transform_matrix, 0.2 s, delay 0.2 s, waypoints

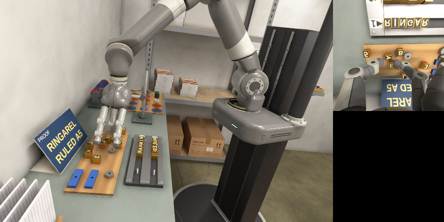R 585 -64 64, 2 4 -100, 41 91 4, 26, tips 0 -25 176, 30 124 157, 0 24 178, -30 124 157. Base. Camera 726 636 463, -40 -83 -39, -91 38 13
matrix: -0.912 0.409 0.018 0.585 0.409 0.912 0.040 -0.064 0.000 0.043 -0.999 0.064; gripper: 0.026; thumb: 0.000 -0.025 0.176; index: 0.030 0.124 0.157; middle: 0.000 0.024 0.178; ring: -0.030 0.124 0.157
base: 0.000 0.000 0.000

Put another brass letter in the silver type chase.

matrix: -0.912 0.409 0.018 0.584 0.409 0.912 0.040 -0.063 0.000 0.043 -0.999 0.063; gripper: 0.025; thumb: 0.000 -0.026 0.176
